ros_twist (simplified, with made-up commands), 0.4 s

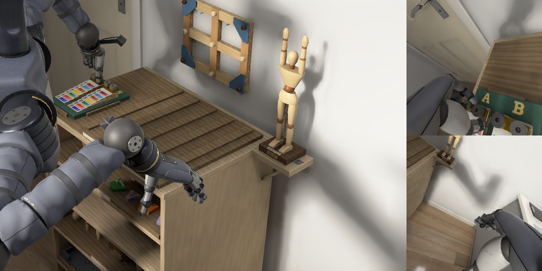R 341 -360 257, 0 0 -100, 94 34 0, 96, tips 15 -12 123, 21 106 124, 4 106 125, -13 107 122, -28 104 102. L 286 581 78, 0 0 -100, -22 -98 0, 15, tips 15 -26 125, 15 -68 125, 6 -44 70, -10 -40 64, -22 -39 57. Base. Camera 126 -1454 1109, 21 82 -53, 97 -23 4

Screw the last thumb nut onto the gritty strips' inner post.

right_twist: {linear: {x: 0.000, y: 0.000, z: 0.000}, angular: {x: 0.00, y: 0.00, z: 0.00}}
right_gripper: {position: 0.096}
right_thumb: {thumb_x: 0.000, thumb_y: 0.000, thumb_z: 0.000}
right_index: {index_x: 0.000, index_y: 0.000, index_z: 0.000}
right_middle: {middle_x: 0.000, middle_y: 0.000, middle_z: 0.000}
right_ring: {ring_x: 0.000, ring_y: 0.000, ring_z: 0.000}
right_little: {little_x: 0.000, little_y: 0.000, little_z: 0.000}
left_twist: {linear: {x: 0.000, y: 0.000, z: 0.000}, angular: {x: 0.00, y: 0.00, z: 0.00}}
left_gripper: {position: 0.004}
left_thumb: {thumb_x: -0.002, thumb_y: -0.017, thumb_z: -0.002}
left_index: {index_x: 0.000, index_y: 0.024, index_z: 0.000}
left_middle: {middle_x: 0.000, middle_y: 0.001, middle_z: 0.009}
left_ring: {ring_x: 0.000, ring_y: 0.000, ring_z: 0.003}
left_little: {little_x: 0.002, little_y: 0.000, little_z: 0.003}
cmd_vel: {linear: {x: 0.000, y: 0.000}, angular: {z: 0.000}}
